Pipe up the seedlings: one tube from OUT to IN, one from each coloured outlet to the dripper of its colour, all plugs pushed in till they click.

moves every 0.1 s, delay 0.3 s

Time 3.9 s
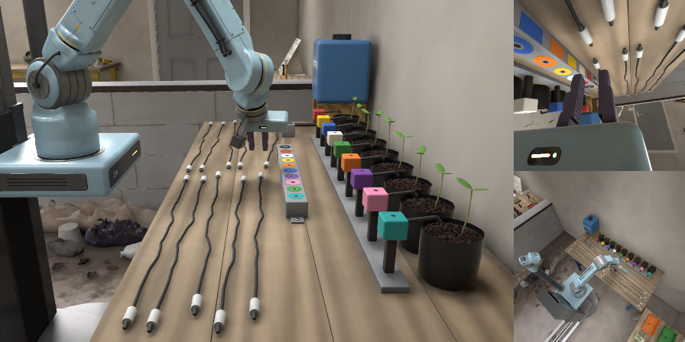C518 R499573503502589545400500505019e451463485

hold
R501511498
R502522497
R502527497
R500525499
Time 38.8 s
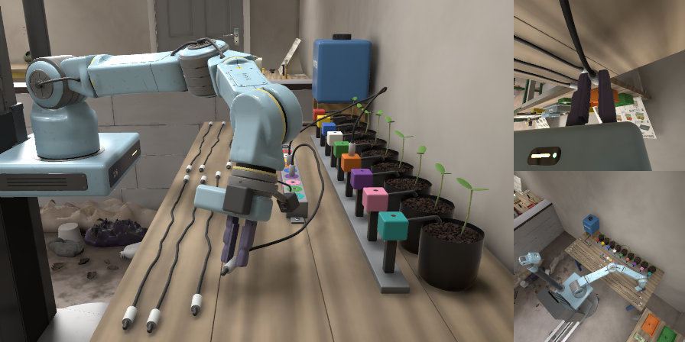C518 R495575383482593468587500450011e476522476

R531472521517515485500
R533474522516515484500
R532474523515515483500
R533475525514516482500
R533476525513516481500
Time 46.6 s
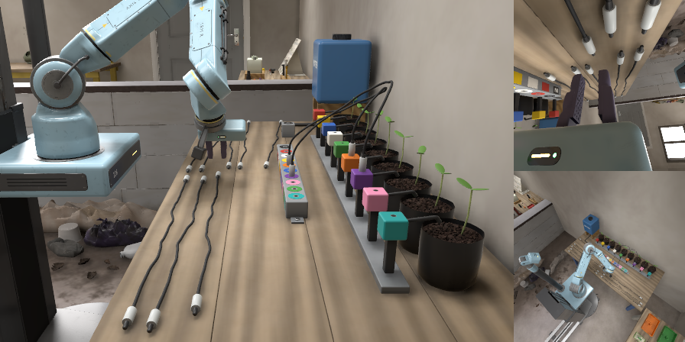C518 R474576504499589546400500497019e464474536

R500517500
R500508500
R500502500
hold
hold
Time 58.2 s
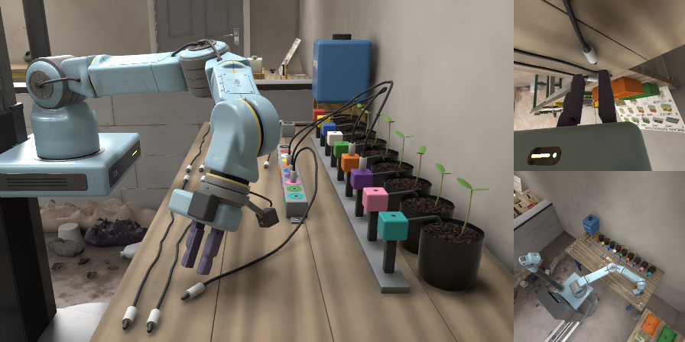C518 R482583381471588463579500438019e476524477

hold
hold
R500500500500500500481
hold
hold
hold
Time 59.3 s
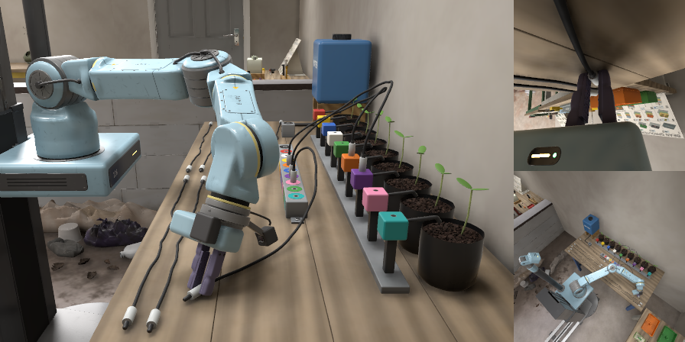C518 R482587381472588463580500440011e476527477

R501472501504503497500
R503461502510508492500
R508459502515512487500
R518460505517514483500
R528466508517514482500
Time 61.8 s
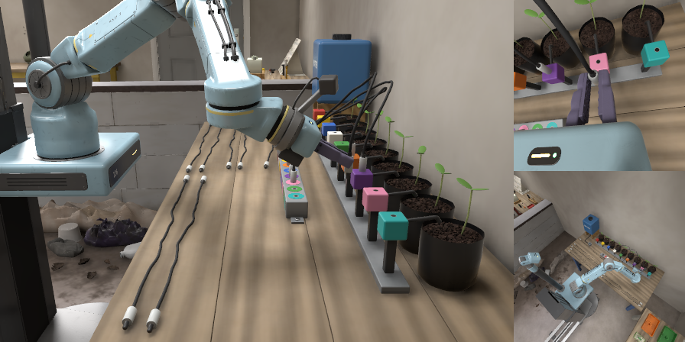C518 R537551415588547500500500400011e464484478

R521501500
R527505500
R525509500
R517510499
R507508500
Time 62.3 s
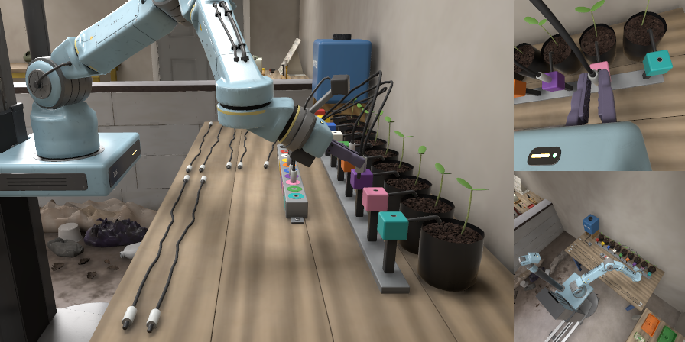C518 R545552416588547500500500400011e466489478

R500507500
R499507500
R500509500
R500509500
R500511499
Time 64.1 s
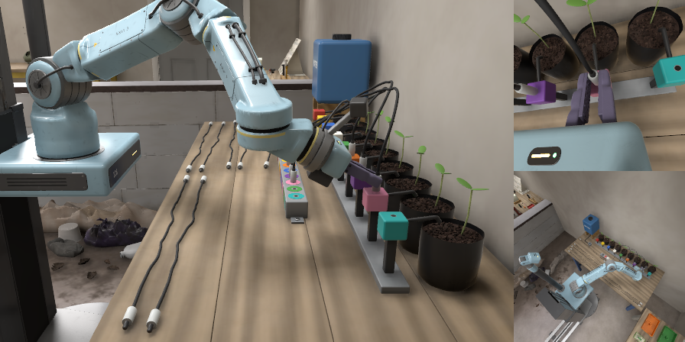C518 R549559416588547500500500400011e469495477

hold
R500500500500500500500
hold
hold
hold
R500500500500500500514
R500500500500500500508
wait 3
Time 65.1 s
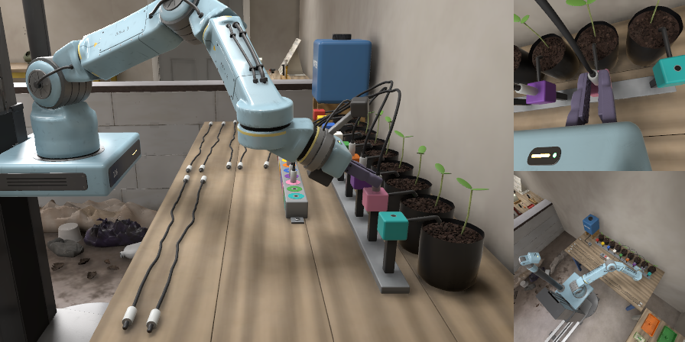C518 R549559416588547500500500400017e469495477

R492494499
R480485498500501501500
R469479503500507506500
R463479514501513513500
R460482525502518518500
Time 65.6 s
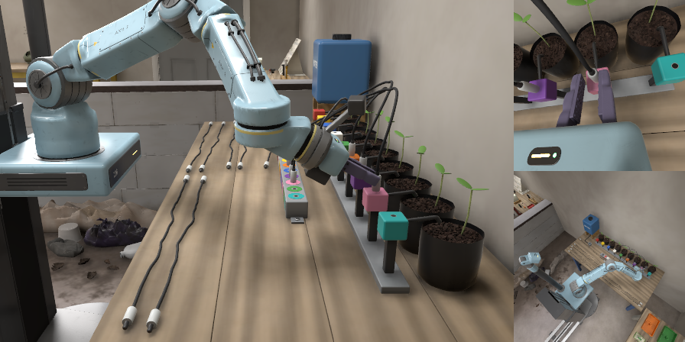C518 R545556415588548499499500400019e467491477

R460487531504520520500
R462491535505520520500
R464493535506520519500
R465495534507519518500e492484548
R466498535508519517500e495491546
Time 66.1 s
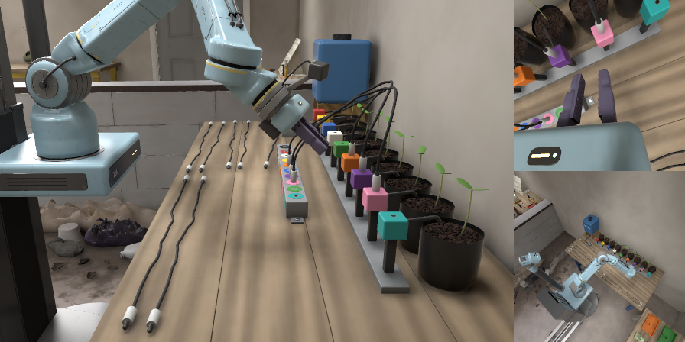C518 R524548428566572479469500405019e462470503

R466501537510520517500e497497543
R467505538511520516500e499502539
R467508541512520516500
R468510541514520515500
R467511541515521514500
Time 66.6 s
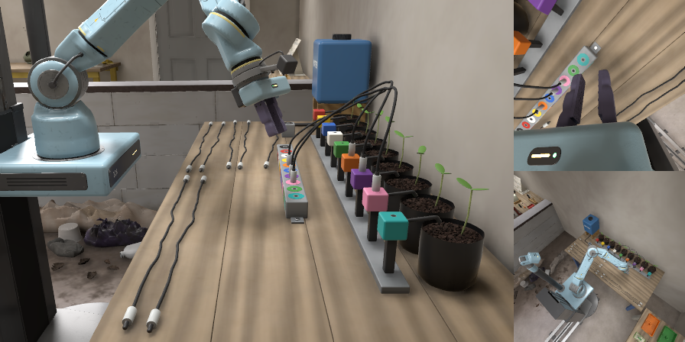C518 R505548447532592476438501422019e459465526

R467511542516521514500
R467511543517520512500
R468511542518520510500
R469514541519521509500
R470520539519520508500
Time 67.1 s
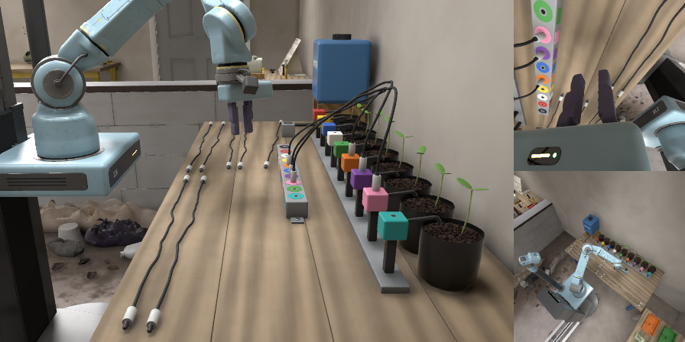C518 R488553469503600496414501450019e456465536

R471528536520520506500e505502487
R475533532520520504500e512509479
R478535527519519503500e516512475
R483530521514514502500
R488522515509509501500
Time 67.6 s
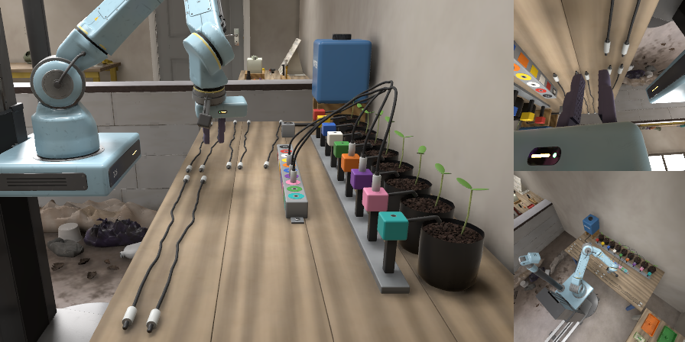C518 R472566489496594533401501485019e457464531

R494511508505505500500
hold
R500500500
hold
R500506500
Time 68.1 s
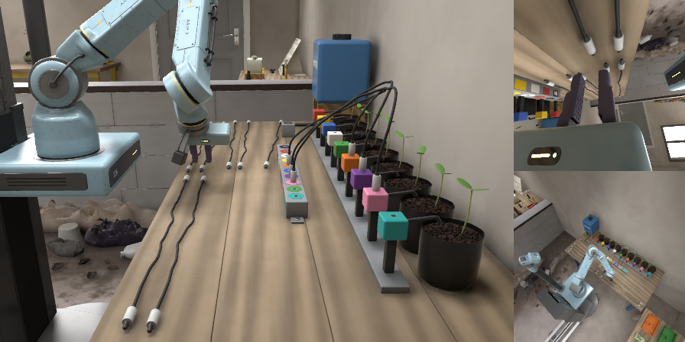C518 R466575496500588547400500500019e462468524

R500516500500499500500
R501524500
R501527500
R500523500
R500513500
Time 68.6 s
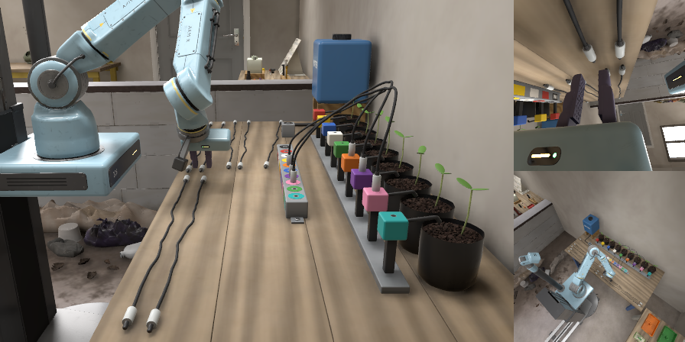C518 R467581496499588547400500499019e465473523

R500505500
hold
hold
R500500500500500500481
hold
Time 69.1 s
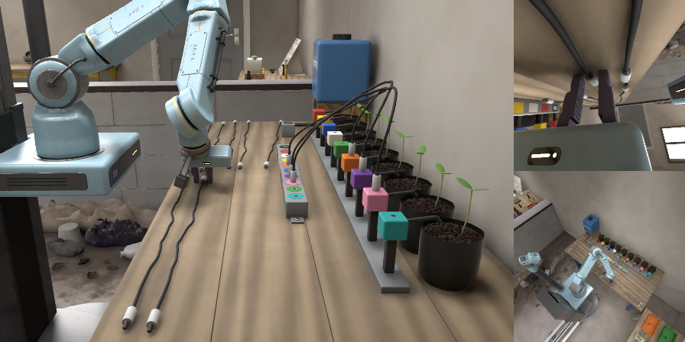C518 R467588496500588547400500499019e469478521

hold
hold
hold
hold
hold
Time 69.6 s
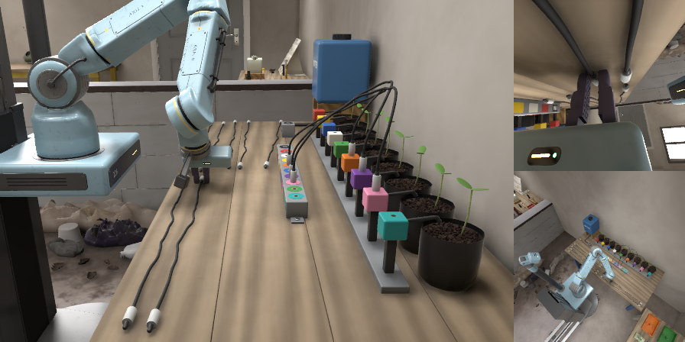C518 R467588496500588547400500499011e469478521

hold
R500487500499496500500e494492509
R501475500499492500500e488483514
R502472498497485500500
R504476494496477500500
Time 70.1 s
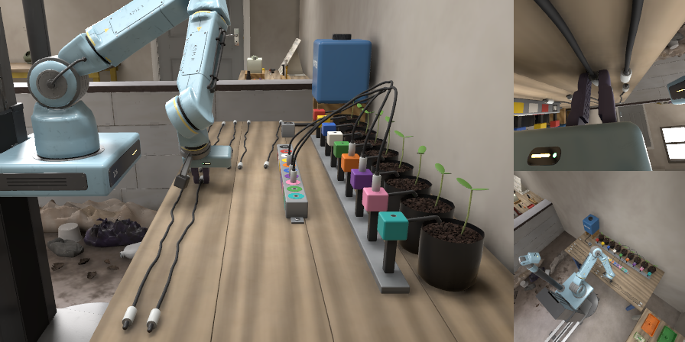C518 R467586496499588547400500497011e468477522

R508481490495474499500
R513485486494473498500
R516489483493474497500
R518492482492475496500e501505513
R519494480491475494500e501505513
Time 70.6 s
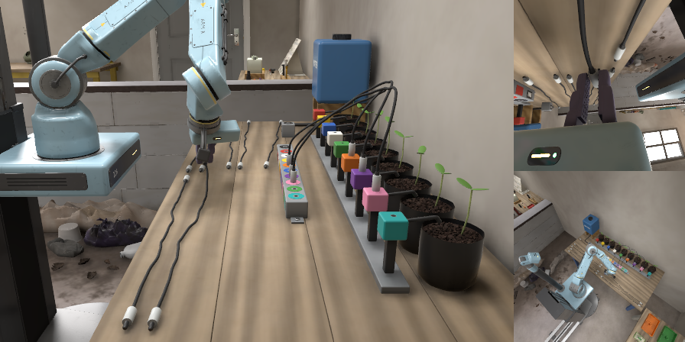C518 R470574492484592536409500458012e463471530

R520494480491476492500e500503511
R520494479490477490500
R520494480490478488500
R520494480491479486500
R521494480491480484500
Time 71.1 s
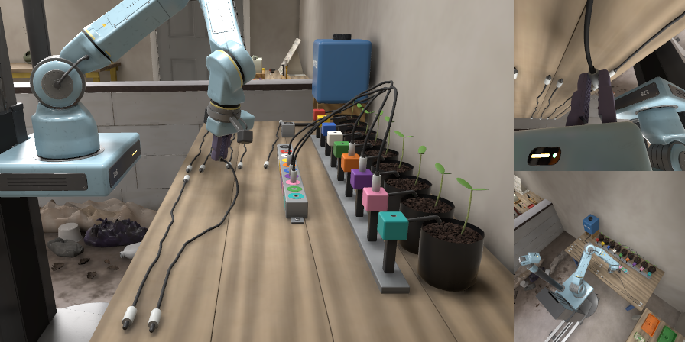C518 R481570481485598512437500422011e463472536

R521494480491482481500
R521494481492483480500
R519494480493485479500e491485478
R519494482494487479500e494489478
R518494483495488478500e496492476
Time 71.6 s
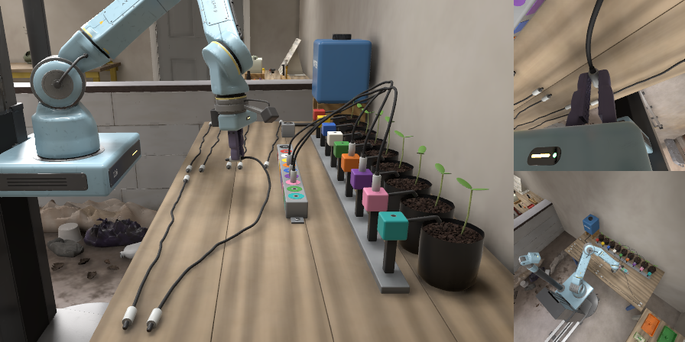C518 R492567471515599495468500405011e459467532

R518494484496489478500e498495474
R517496482497491476500e499498467
R517497482498492475500
R515500480498492473500
R513504481498493472500
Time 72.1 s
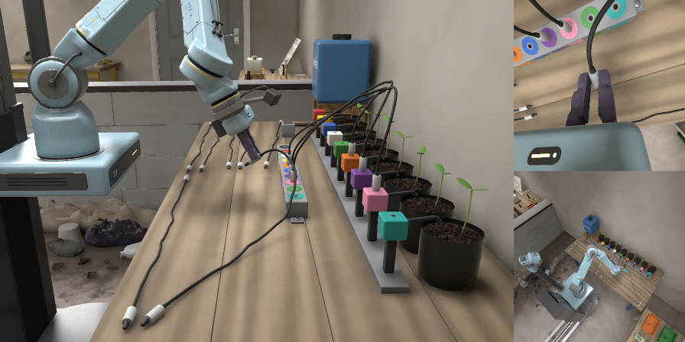C518 R502564462554584494489500401011e457463519

R509508481499495475500
R505510482499497479500
R503508488500498486500
R501504495
R500501500500499498500
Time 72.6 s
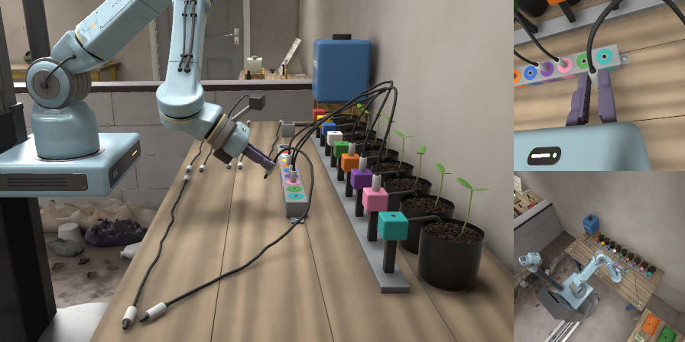C518 R508566451585552499499500400011e462472497

hold
R500500500500500500500
hold
hold
hold
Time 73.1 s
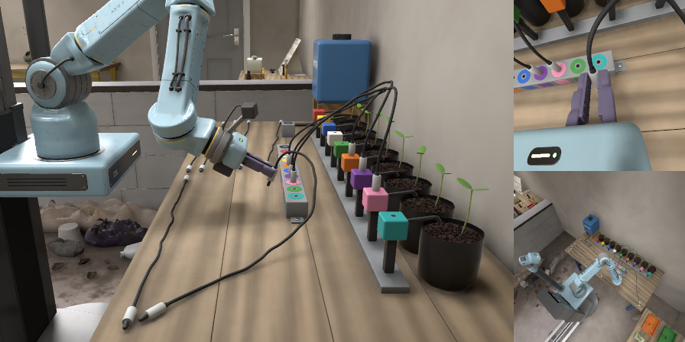C518 R508567450588547500500500400011e463475493

hold
hold
hold
R514501500500500493500
R527502500500500486500
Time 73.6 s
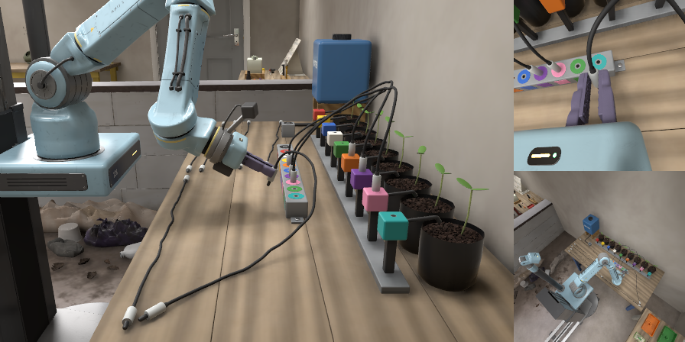C518 R508567450588547500500500400011e463474493

R529507499500500486500
R523510499500500488500
R514510500500500493500
R505508500
R500507500
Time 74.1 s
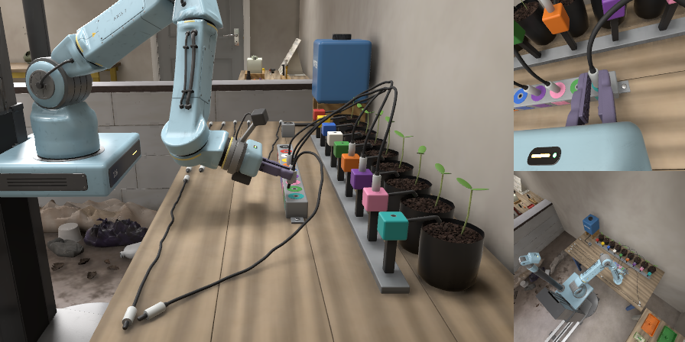C518 R519570450595530500500500400011e467483487

R500509500
R500509500
R500510499
R500511499
R500512499
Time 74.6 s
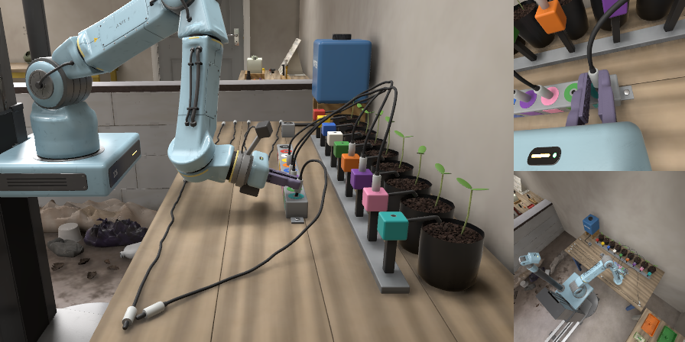C518 R521573450596528500500500400011e468487485

hold
hold
R500510499
hold
hold
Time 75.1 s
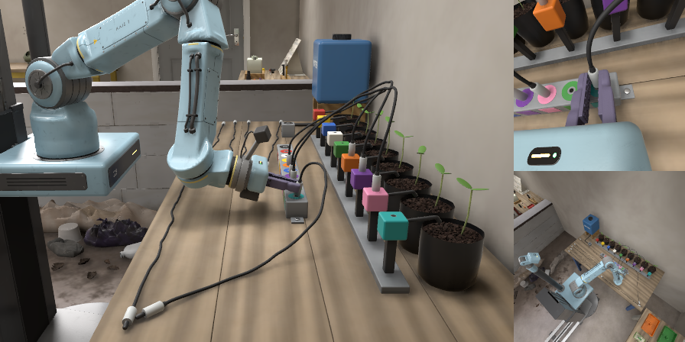C518 R521575450597525501501500400011e469488484

R501509499499501504500
R501510499499501507500
R501510499500501504500
R499509499500501497500
R499509499500501498500
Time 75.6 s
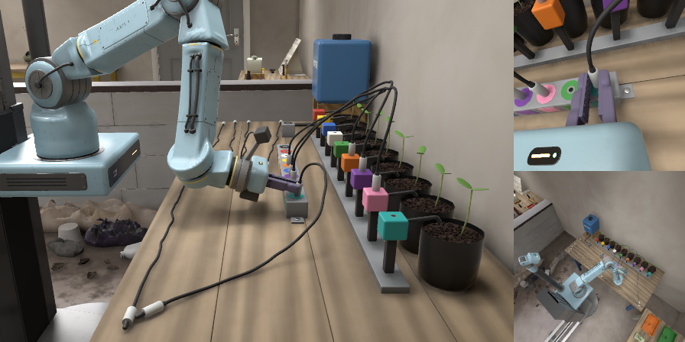C518 R521575450596527501501500400011e469489484

R501509499499500507500
R502509499499500508500
R500508499500501499500
R500508499500501497500
R501508499499500502500
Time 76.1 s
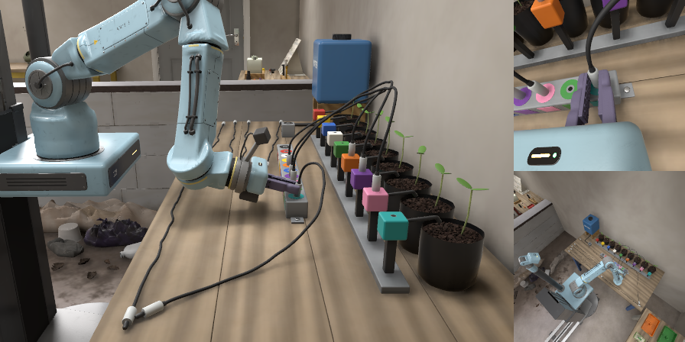C518 R520576450596527501501500400011e469489484

R502508499499500506500
hold
hold
R501503499
R500500499
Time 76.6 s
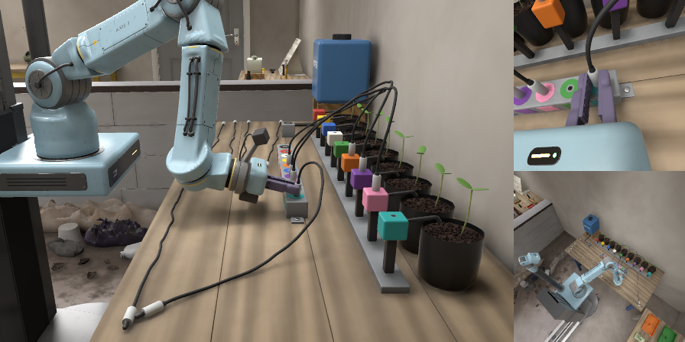C518 R520576450597525501501500400011e469489483

R500499499
hold
hold
R500499499500500501514
R500499499500500500508
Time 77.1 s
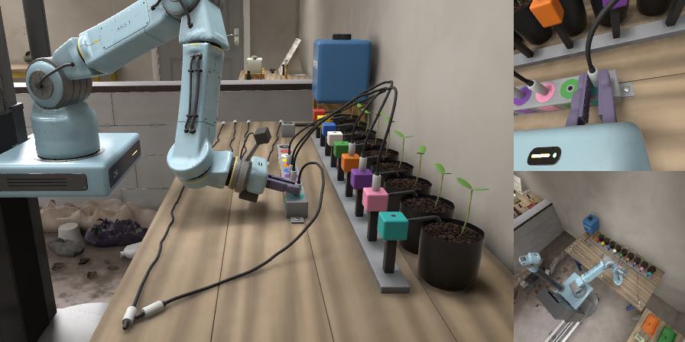C518 R520576450596527500500500400011e469488484

R500500500500500500500
hold
R493497500
R480491498500500502500
R469487491500498508500
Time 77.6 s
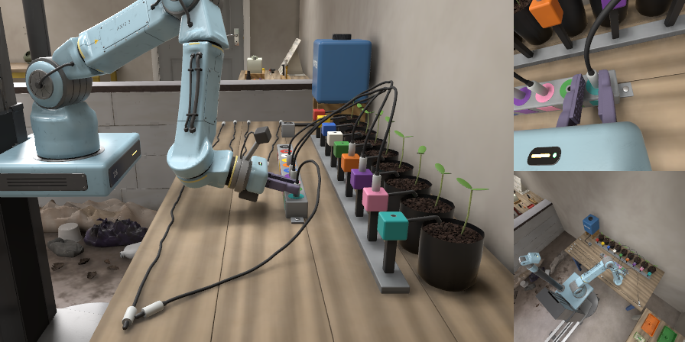C518 R520575450596528500500500400019e469488485

R466486480500494517500
R468489469499492524500
R472492461498491527500
R476495457497491527500
R476496453496491528500e504508495
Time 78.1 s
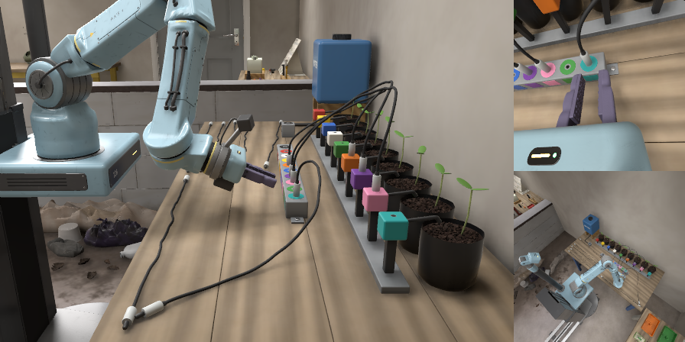C518 R506569442588548506507500400019e463479485

R476496453495491528500e507515492
R477496454494491528500e507518489
R476495453493491528500e506522485
R477495454493491527500e506525483
R477496454492492527500
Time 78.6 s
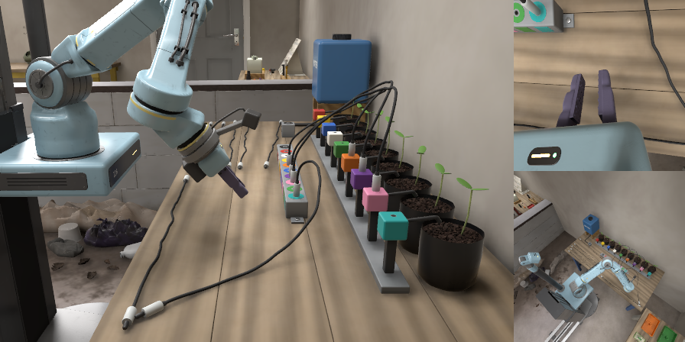C518 R493567418551585513525499403019e465483481

R477496453490491527500
R477497454489491526500
R476499454489491526500
R477507455488491525500
R478517457487491525500
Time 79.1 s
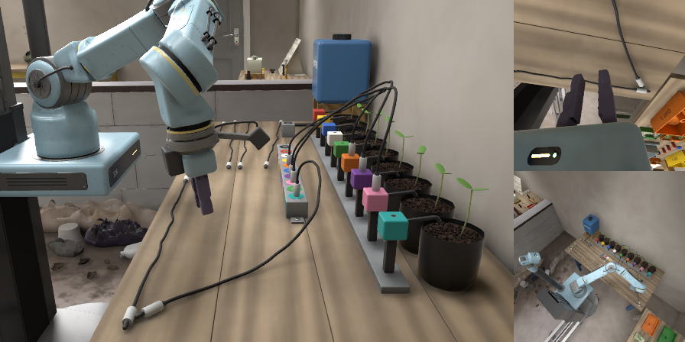C518 R480564393503600501541500409019e467497471

R482524463487492522500
R485527469489493518500
R490521480493495511500
R495511491496497505500
R499503498
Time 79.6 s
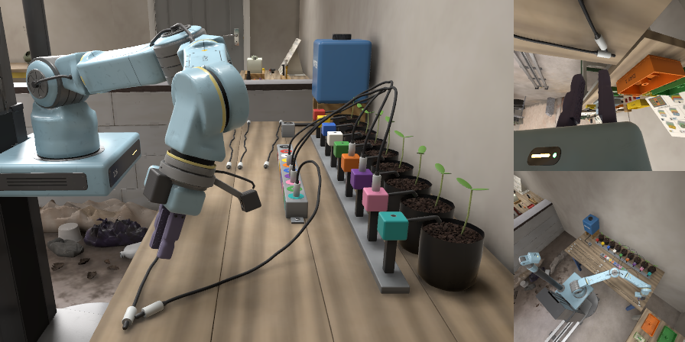C518 R470572372464591478554500416019e467519461

hold
hold
hold
R503511502500494500500
R505523503500488500500
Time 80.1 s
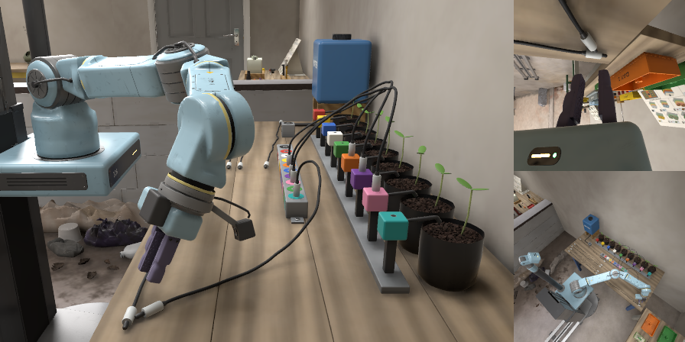C518 R469575369461588473556500417019e467523461

R504528503500487500500
R501526501500490500500
R500517500500494500500e503512503
R501508500e501507501
R500502500500500500500e500503499
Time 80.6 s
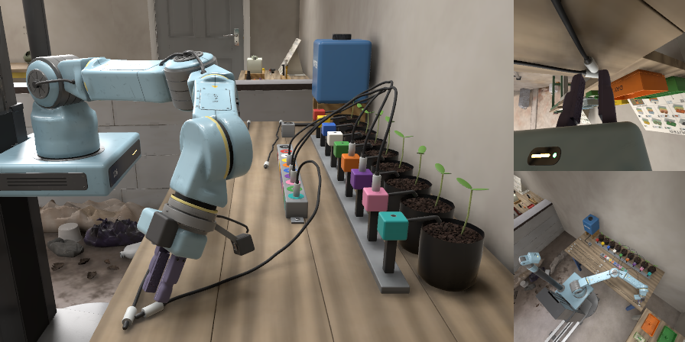C518 R470585370466588467569500427019e471528465

R500500500e500501500
hold
R500501500500500500481
R500500500
hold
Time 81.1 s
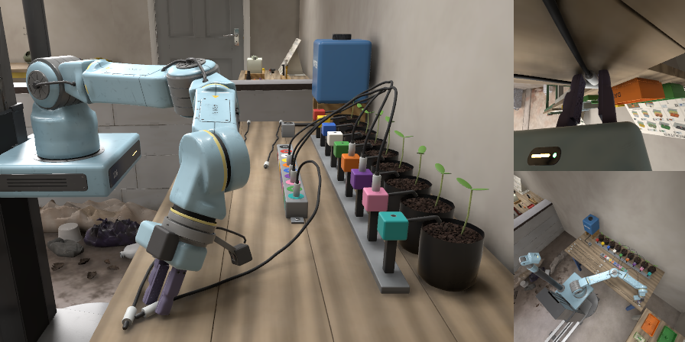C518 R470588370467588467570500429019e471530465

hold
hold
hold
hold
hold
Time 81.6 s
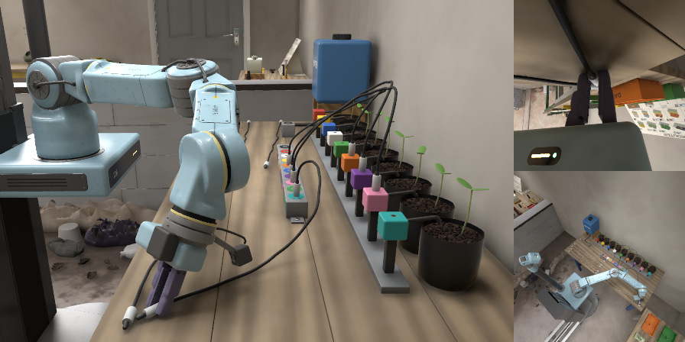C518 R470588370467588467570500429011e471530465

R499487506502501498500
R499473511505501495500
R503465516510503489500
R507465517515506483500
R516466519518508480500
R526470520518507479500
